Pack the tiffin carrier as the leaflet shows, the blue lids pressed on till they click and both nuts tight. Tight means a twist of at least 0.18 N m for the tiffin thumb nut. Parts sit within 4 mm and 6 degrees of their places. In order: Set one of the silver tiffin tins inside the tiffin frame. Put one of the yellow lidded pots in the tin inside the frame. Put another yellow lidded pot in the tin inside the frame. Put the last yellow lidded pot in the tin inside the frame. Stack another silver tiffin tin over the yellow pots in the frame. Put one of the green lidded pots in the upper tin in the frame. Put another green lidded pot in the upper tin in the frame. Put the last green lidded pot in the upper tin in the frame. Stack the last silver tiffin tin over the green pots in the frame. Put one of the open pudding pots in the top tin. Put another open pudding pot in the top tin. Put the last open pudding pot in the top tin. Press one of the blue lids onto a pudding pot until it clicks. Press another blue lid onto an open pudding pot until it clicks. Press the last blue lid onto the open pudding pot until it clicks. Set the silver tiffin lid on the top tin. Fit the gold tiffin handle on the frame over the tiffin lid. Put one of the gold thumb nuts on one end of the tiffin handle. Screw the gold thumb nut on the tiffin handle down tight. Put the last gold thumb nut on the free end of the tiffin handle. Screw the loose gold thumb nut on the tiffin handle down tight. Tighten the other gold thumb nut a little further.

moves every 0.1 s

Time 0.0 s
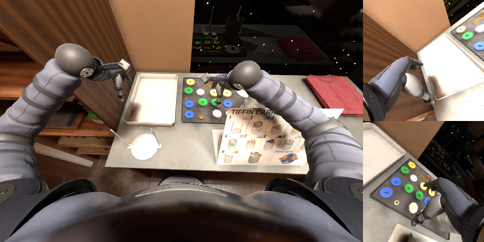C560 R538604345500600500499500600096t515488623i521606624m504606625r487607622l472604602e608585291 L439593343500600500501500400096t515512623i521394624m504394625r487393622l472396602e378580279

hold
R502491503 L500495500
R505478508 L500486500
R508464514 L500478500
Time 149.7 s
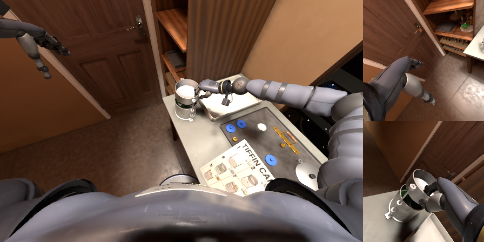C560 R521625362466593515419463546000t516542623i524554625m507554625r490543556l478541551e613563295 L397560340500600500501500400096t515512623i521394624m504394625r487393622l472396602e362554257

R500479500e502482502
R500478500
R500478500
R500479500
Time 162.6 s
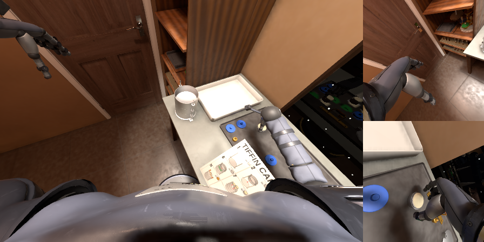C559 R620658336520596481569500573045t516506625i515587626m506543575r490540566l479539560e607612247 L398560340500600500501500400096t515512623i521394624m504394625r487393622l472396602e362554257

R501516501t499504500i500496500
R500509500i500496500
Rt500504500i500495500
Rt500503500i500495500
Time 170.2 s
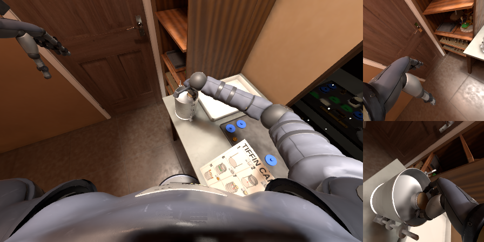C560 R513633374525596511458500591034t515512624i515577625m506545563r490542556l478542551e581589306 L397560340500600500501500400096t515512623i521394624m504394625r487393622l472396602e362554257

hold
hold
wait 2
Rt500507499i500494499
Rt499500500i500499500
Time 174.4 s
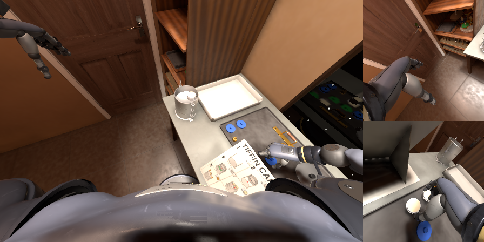C559 R597648282491599487417500555049t514503624i515590625m506544574r490541566l479539560e636539231 L398560340500600500501500400096t515512623i521394624m504394625r487393622l472396602e362554257

R503525495
R501513499
hold
R499500499
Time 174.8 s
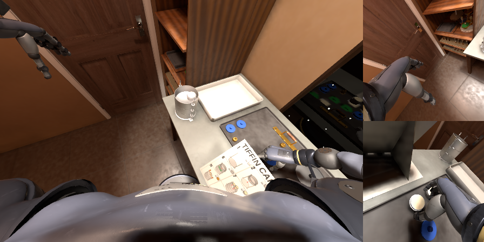C560 R598655280492599487416500555049t514503624i515590625m506544574r490541566l479539560e637543234 L397560340500600500501500400096t515512623i521394624m504394625r487393622l472396602e362554257

hold
hold
hold
R499509500t500505500i500495500
R498517500
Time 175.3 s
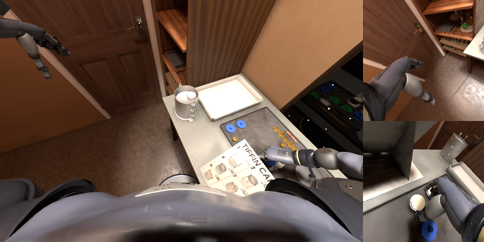C559 R598656280492599487416500555048t515504624i515589625m506544574r490541566l479539560e637544234 L397560340500600500501500400096t515512623i521394624m504394625r487393622l472396602e362554257

R499519501501500501500
R500516500t500504500i500495500
R500509500500500500500t500504500i500495500
Ri500495500
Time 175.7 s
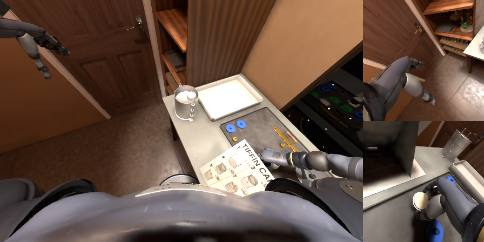C560 R597663280491599487416499555039t515509624i515583625m506544574r490541566l479539560e637548238 L397560340500600500501500400096t515512623i521394624m504394625r487393622l472396602e362554257

Rt500504500i500495500
Rt500499500i500495500
Ri500495500
Rt501502500i501497500
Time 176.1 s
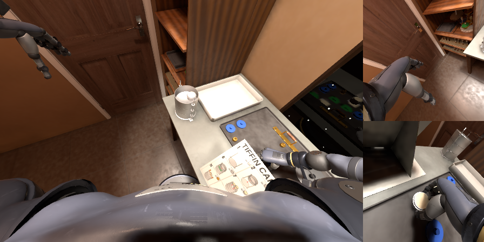C560 R598663280491599487416500555037t515509624i515578626m506544574r490541566l479539560e637548238 L398560340500600500501500400096t515512623i521394624m504394625r487393622l472396602e362554257

Rt501509499i501495499m500500498r500500499l500500499
Rt501514499i501491499m500500497r500500497l500500497
Rm500500497l501500497
Rt500513499i501488498m500500497r500500497
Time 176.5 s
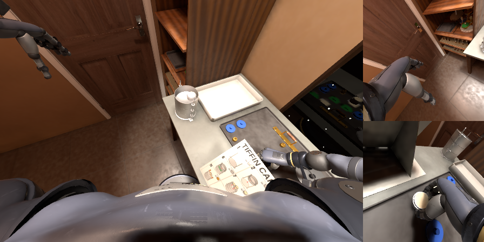C560 R598663280491599487416500555034t515512624i515578625m506544571r490541563l479539557e637548238 L397560340500600500501500400096t515512623i521394624m504394625r487393622l472396602e362554257

Ri501487498m500500497r500500497l501501497
Rm500500497
R500498500m500500497r500500497
R500488500m500500497r500501497l500500498
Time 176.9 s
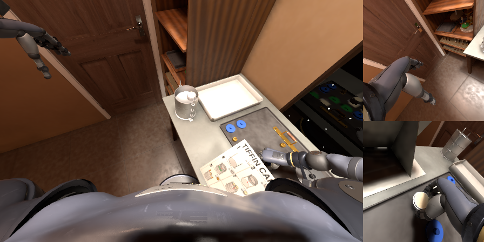C560 R598662280491599487416500555034t515512624i515577625m506544568r490541560l479540554e637548238 L397560340500600500501500400096t515512623i521394624m504394625r487393622l472396602e362554257

R499476501
R496465509m500500497r500501497l500500498
R491460520500499500500
R486462531
